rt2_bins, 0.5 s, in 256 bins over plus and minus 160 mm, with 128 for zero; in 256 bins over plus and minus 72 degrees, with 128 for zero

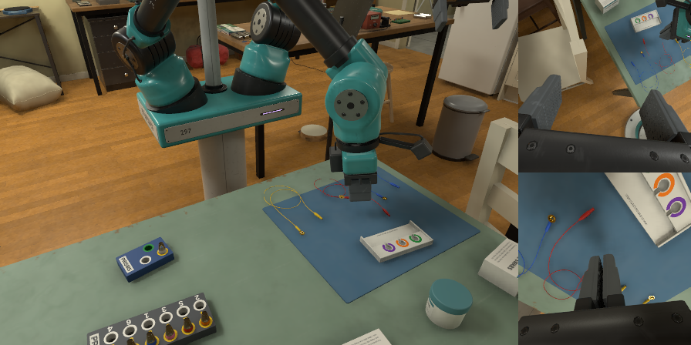R 694 3 856, 9 13 -99, 81 -59 -1, 3. L 609 307 1110, 56 -34 -76, -57 -82 -6, 94. Camera 1085 -400 1251, -75 38 -55, 46 89 -2

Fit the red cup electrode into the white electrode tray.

0 145 137 132 127 128 193 255 128 128 128 128 128 128 0
